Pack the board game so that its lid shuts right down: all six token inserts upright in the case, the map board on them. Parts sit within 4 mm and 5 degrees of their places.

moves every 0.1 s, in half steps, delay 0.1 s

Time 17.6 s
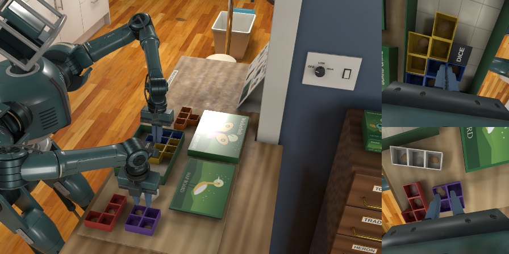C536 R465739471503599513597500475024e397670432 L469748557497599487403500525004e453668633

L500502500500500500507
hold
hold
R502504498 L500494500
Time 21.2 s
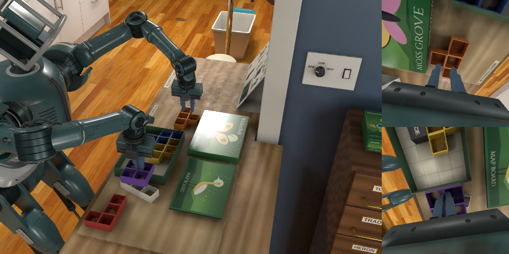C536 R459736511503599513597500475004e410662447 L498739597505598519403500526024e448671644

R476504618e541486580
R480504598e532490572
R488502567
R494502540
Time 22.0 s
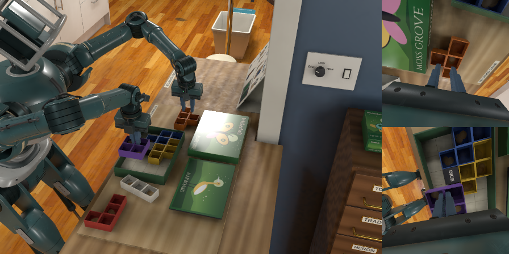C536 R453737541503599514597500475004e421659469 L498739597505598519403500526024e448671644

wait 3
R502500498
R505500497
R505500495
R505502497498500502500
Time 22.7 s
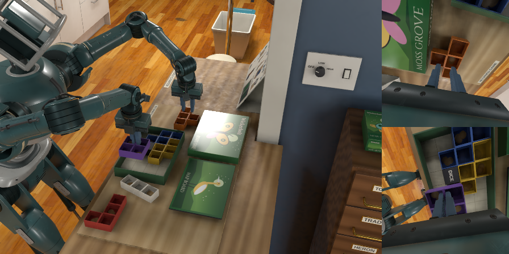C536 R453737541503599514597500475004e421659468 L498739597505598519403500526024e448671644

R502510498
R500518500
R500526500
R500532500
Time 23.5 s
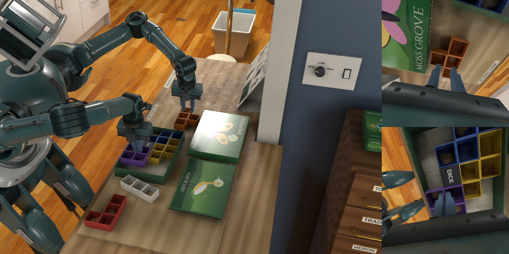C536 R454746541503599513597501475004e424663470 L498739597505598519403500526024e448671644

hold
hold
hold
R500500500500500500510
R500500500500500500507
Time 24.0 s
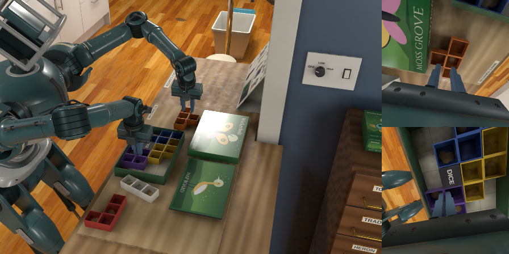C536 R454748541502599513597501475004e424664470 L498739597505598519403500526024e448671644

hold
hold
R500496500
R500486500
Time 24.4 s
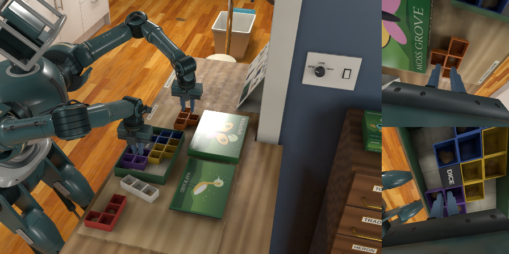C536 R454748541502599513597501475011e424664470 L498739597505598519403500526024e448671644

R500472500
R500460500
R500458492500502500500
R500462480500506500500
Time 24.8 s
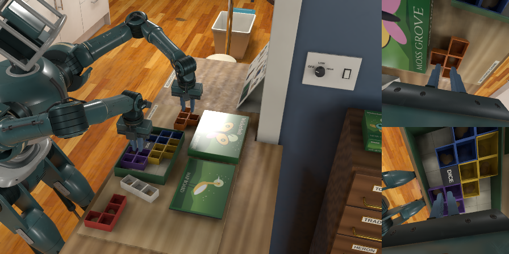C536 R454742541503599513597501475011e423662469 L498739597505598519403500526024e448671644

R500476459500512500508e476480467
R500488431500518500500e466484448
R500498408502522500511e457492430
R501504392502526498500
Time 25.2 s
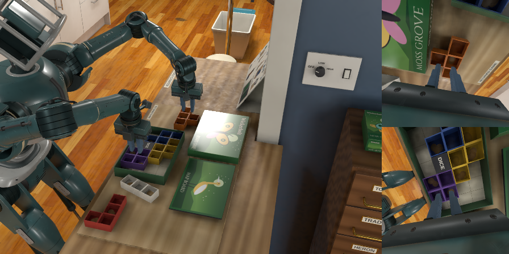C536 R454737529504599513594501465023e418658462 L498739597505598519403500526024e448671644

R501506392500528498500
R500508398500526500500
R500508418500522500500
R499508447500514500500
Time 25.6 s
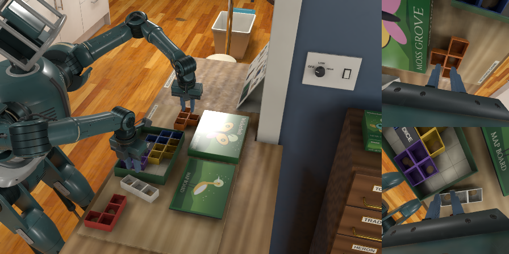C536 R454739506508599513584500446024e404660443 L498739597505598519403500526024e448671644

R499506473498506500500
hold
hold
hold
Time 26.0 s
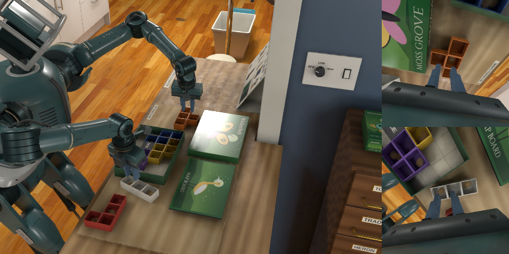C536 R454740502508599512583500444024e403661441 L498739597505598519403500526024e448671644

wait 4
R502504498502500502500
R502512498
R502522498
R502528500
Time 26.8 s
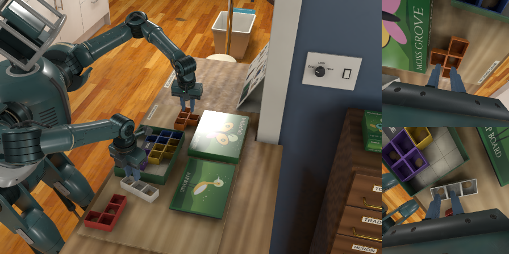C536 R455741502507599512583501444024e403661441 L498739597505598519403500526024e448671644

R500530500
R500530500e509506506
R500524500
R500516500500500500500
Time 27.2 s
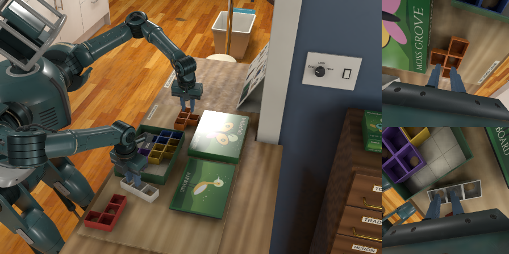C536 R455747502507599512583501444024e405664442 L498739597505598519403500526024e448671644

hold
hold
hold
R500500502500500500476
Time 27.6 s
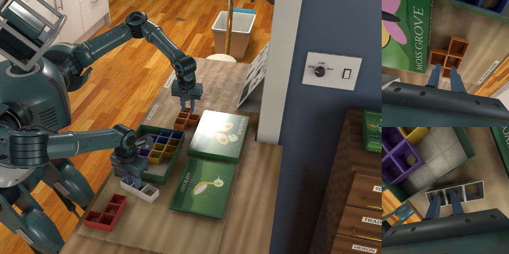C536 R455749502507599512583501444024e406664442 L498739597505598519403500526024e448671644

R500502500
hold
hold
hold
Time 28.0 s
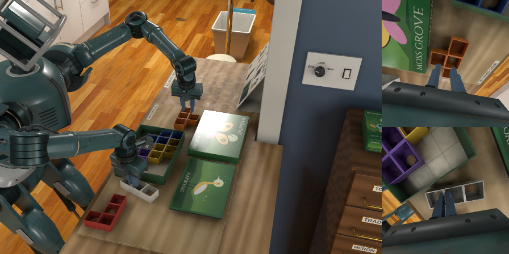C536 R455749502507599512583501444004e406664442 L498739597505598519403500526024e448671644

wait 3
R500488500
R500472500
R500456500
R500446502
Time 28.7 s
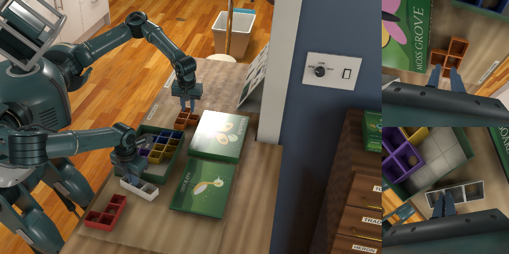C536 R455747502507599512583501444004e405663442 L498739597505598519403500526024e448671644

R498450512500494500500
R493462523500488500500
R487480542500478500500
R481494555498470500500
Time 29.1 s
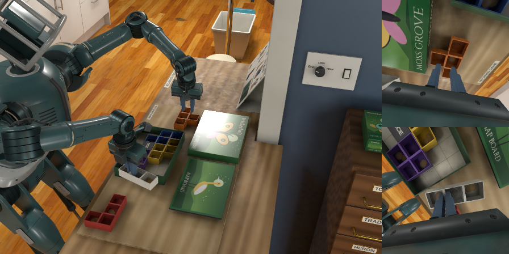C536 R454737504507599513585501447004e403660442 L498739597505598519403500526024e448671644

R478504561498468500500e528492534
R480506559500470500500e528494534
R485506546502476500500
R490506531502484500500
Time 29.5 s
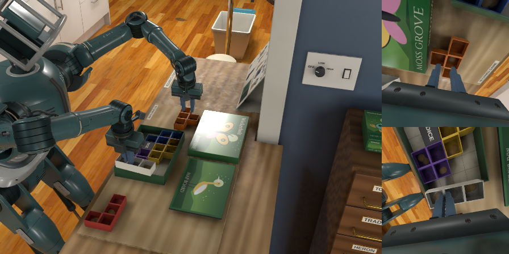C536 R449737518503599513595501470004e410659450 L498739597505598519403500526024e448671644

R495504513500492498500
hold
hold
hold
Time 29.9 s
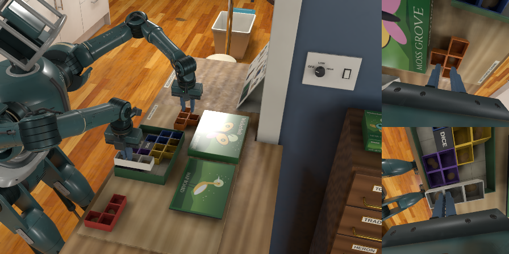C536 R448737521503599514597500475004e411659451 L498739597505598519403500526024e448671644

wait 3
R502500498
R503502496500500502500
R503510496
R502518498
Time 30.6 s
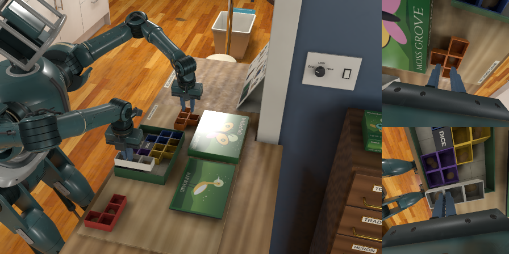C536 R449738520503599514597501475004e411659451 L498739597505598519403500526024e448671644

R500526500
R500530500
R500532500
R500530500
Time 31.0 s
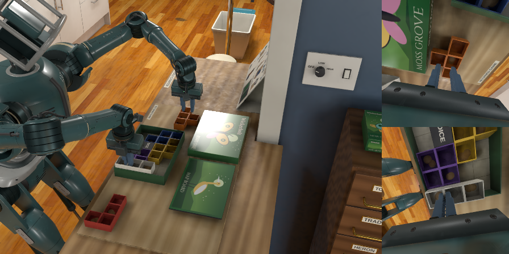C536 R449744520503599513597501475004e412661451 L498739597505598519403500526024e448671644

R500522500
R500516500
hold
hold
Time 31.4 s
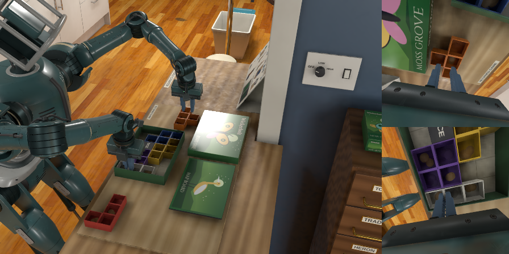C536 R449748520503599514597501475004e414664451 L498739597505598519403500526024e448671644

hold
R500500500500500500510
R500500500500500500507
hold
hold
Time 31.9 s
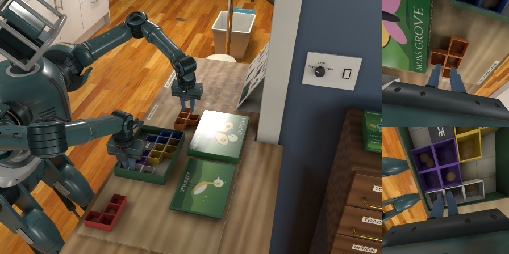C536 R449748520503599514597501475011e414664451 L498739597505598519403500526024e448671644

R500494500 L500504500
R500486500 L500508498
R500472500 L500516498
R500460500e487478502 L500526500
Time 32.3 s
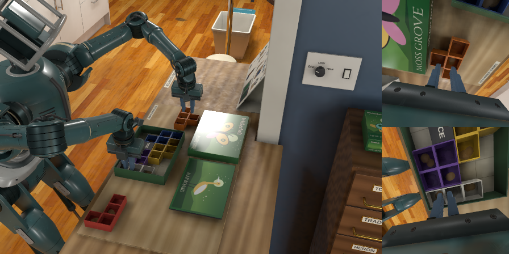C536 R449745520503599514597501475011e413663451 L498741597505598519403500526024e449671644

R499458494500494500500 L500532500
R496464481500484500500 L500532500
R492476458500464500509 L500526500
R488490430498440500500 L500520500
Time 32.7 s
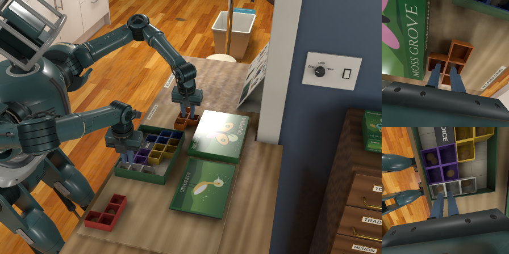C536 R448737516501599514599501488015e409661447 L498747597505598519403500526024e450674644

R483498405498418500509 L500512500500500498476
R478500387500402500500e443540429 L500506500
R477504381500396500500e437536436
R478506377498392500500e438536445
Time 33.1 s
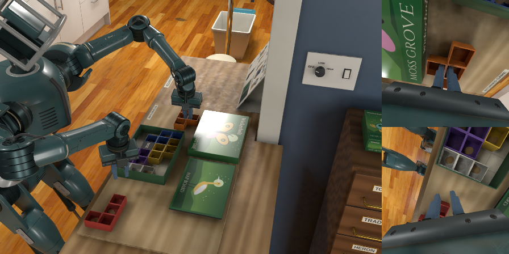C536 R445737496494599513590500543024e400667436 L498749597505598519403500526005e450674644

R479508383498398500500e444534456
R481508394498406500500e450528465
R486508420498428500500e464518478
R492506449498454502500
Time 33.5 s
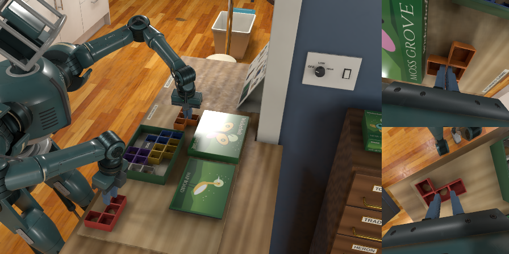C536 R440739473488599506540499592024e387674426 L498749597505598519403500526004e450675644

R497502475498476502500
hold
hold
hold
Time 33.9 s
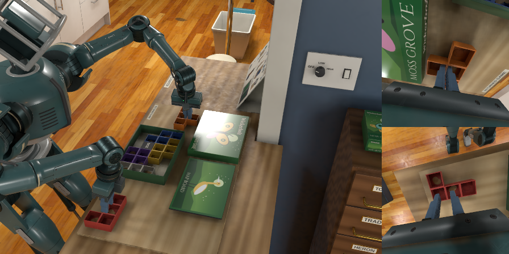C536 R439739468486599503525500597024e384676424 L498749597505598519403500526004e450675644

L500488500
L500474500
L500458500
L500448498500498502500
L499450494500492502500
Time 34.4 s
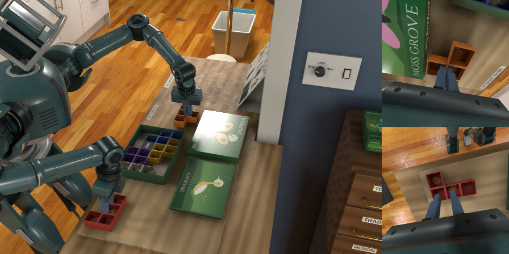C536 R439739468486599503526501597024e385676424 L498744597506598519403501526004e449673644

L497460485500484500500
L489478471500466500500
L484490456500448500500e516482462
L480498445500432500500e520484453
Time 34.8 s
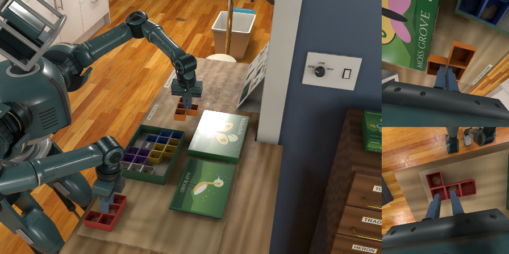C536 R439739468486599503526501597024e385676424 L497736594502598519401500512004e449670642

L478500436500422500500e520488449
L475500430500414500500e519490447
L476500428500412500500
L476500428500412500500
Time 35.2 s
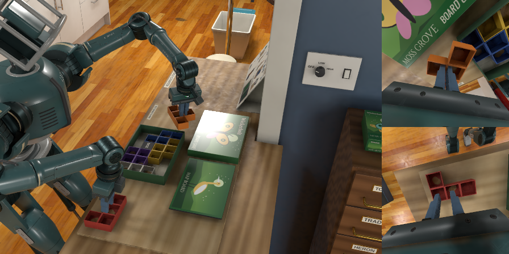C536 R439739468486599503526501597024e385675424 L492736581492598518409500458004e453667631

R500500500 L473500429500410500500
L474500427500410500500
L476500428500410500500
L476500428500410500500e500484467
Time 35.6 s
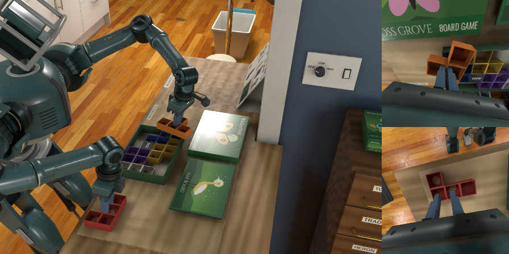C536 R439739468486599503526501597024e385675424 L486736565482598509454500411004e456666622

L476500428500410500500e498480469
L476500428500412500500e496480471
L474502427500410500500
L474502427500410500500
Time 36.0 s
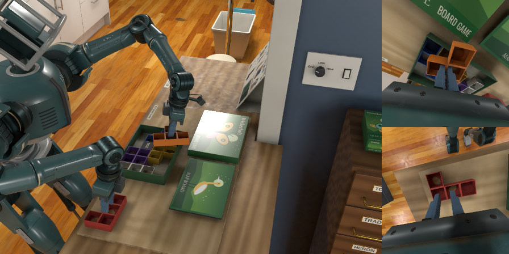C536 R439739468486599503526501597024e385675424 L481736550480598497518500402004e456662615

L474502427500410500500
L475500432500414500500
L477500434500416500500
L481500443500426500500e488478461
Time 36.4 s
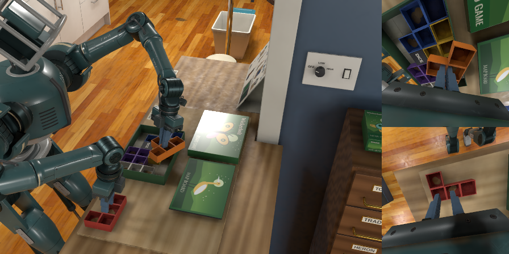C536 R439739468486599503526501597024e385676424 L475737533487598485579501438004e453655605

L485502452500440500500e490486467
L490500467498460500500e493490476
L493500482500478500500
L497500495500490500500
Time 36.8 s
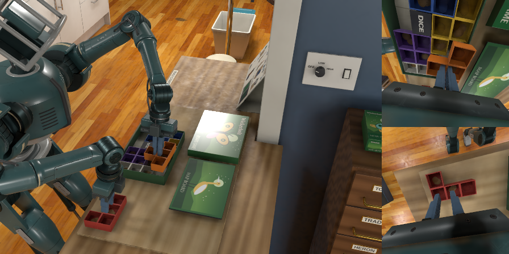C536 R439739468486599503526501597024e385676424 L472737524494598482596500471004e451653600

hold
L500498500
hold
hold
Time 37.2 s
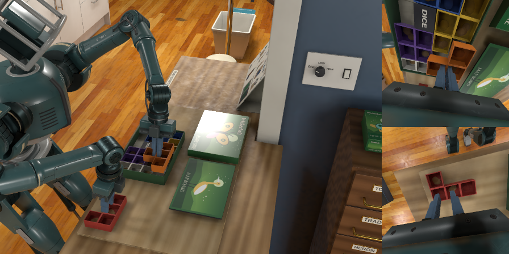C536 R439739468486599503526501597024e385676424 L471737524495598481597501475004e451653599

L500500500
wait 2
L500502500
L500504500
L500510500
L500516500
